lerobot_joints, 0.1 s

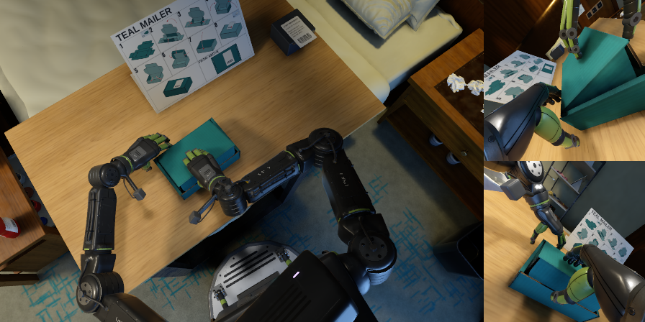R joints 69 21 -83 120 17 -92 81, 471 15 106, 30 5 -95, 94 14 31, 72, tips 15 7 126, 21 94 125, 4 93 125, -12 94 122, -28 95 107. L joints 59 31 -56 69 96 -56 -53, 598 95 46, 13 -23 -96, -32 91 -26, 84, tips 15 3 124, 21 -96 125, 4 -96 125, -13 -97 121, -28 -97 106. Torso joints 354. Base. Camera 155 45 1125, 26 -15 -95, -49 -87 1
{"right_j1.pos": 68.6, "right_j2.pos": 21.4, "right_j3.pos": -83.3, "right_j4.pos": 119.5, "right_j5.pos": 17.0, "right_j6.pos": -92.2, "right_j7.pos": 81.4, "right_grip.pos": 75, "right_thumb_x.pos": 15.1, "right_thumb_y.pos": 6.9, "right_thumb_z.pos": 125.5, "right_index_x.pos": 20.8, "right_index_y.pos": 93.7, "right_index_z.pos": 125.1, "right_middle_x.pos": 4.2, "right_middle_y.pos": 93.3, "right_middle_z.pos": 125.4, "right_ring_x.pos": -12.5, "right_ring_y.pos": 94.3, "right_ring_z.pos": 121.9, "right_little_x.pos": -28.0, "right_little_y.pos": 94.8, "right_little_z.pos": 107.2, "left_j1.pos": 58.8, "left_j2.pos": 30.6, "left_j3.pos": -56.1, "left_j4.pos": 69.0, "left_j5.pos": 95.8, "left_j6.pos": -55.6, "left_j7.pos": -52.6, "left_grip.pos": 87, "left_thumb_x.pos": 14.6, "left_thumb_y.pos": 2.7, "left_thumb_z.pos": 124.3, "left_index_x.pos": 21.5, "left_index_y.pos": -96.1, "left_index_z.pos": 125.4, "left_middle_x.pos": 3.9, "left_middle_y.pos": -96.4, "left_middle_z.pos": 125.3, "left_ring_x.pos": -12.9, "left_ring_y.pos": -96.9, "left_ring_z.pos": 121.1, "left_little_x.pos": -28.0, "left_little_y.pos": -97.1, "left_little_z.pos": 106.1, "t1.pos": 354.3, "forward.pos": 0.0, "left.pos": 0.0, "turn_left.pos": 0.0}

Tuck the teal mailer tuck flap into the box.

{"right_j1.pos": 67.1, "right_j2.pos": 21.8, "right_j3.pos": -84.3, "right_j4.pos": 122.3, "right_j5.pos": 15.3, "right_j6.pos": -94.2, "right_j7.pos": 82.5, "right_grip.pos": 81, "right_thumb_x.pos": 15.1, "right_thumb_y.pos": 0.7, "right_thumb_z.pos": 124.5, "right_index_x.pos": 20.8, "right_index_y.pos": 93.7, "right_index_z.pos": 125.1, "right_middle_x.pos": 4.2, "right_middle_y.pos": 93.5, "right_middle_z.pos": 125.4, "right_ring_x.pos": -12.5, "right_ring_y.pos": 94.8, "right_ring_z.pos": 122.0, "right_little_x.pos": -28.0, "right_little_y.pos": 94.8, "right_little_z.pos": 106.6, "left_j1.pos": 58.8, "left_j2.pos": 30.6, "left_j3.pos": -56.1, "left_j4.pos": 69.0, "left_j5.pos": 95.8, "left_j6.pos": -55.7, "left_j7.pos": -52.8, "left_grip.pos": 87, "left_thumb_x.pos": 14.6, "left_thumb_y.pos": 2.3, "left_thumb_z.pos": 124.2, "left_index_x.pos": 22.5, "left_index_y.pos": -96.1, "left_index_z.pos": 125.2, "left_middle_x.pos": 4.0, "left_middle_y.pos": -95.8, "left_middle_z.pos": 125.0, "left_ring_x.pos": -12.8, "left_ring_y.pos": -97.0, "left_ring_z.pos": 121.1, "left_little_x.pos": -28.2, "left_little_y.pos": -97.3, "left_little_z.pos": 106.4, "t1.pos": 354.2, "forward.pos": -0.1, "left.pos": 0.0, "turn_left.pos": 0.0}
